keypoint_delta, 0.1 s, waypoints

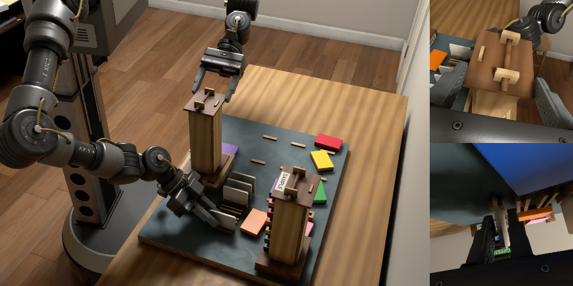R 1 882 762, 73 61 -30, 38 0 93, 17. L -10 667 1001, -34 47 -81, -92 0 39, 81. Base. Camera 1756, 0 64 77, 100 0 0

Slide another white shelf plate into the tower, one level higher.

R499500501507500516494500484 L500499499509501498491501505
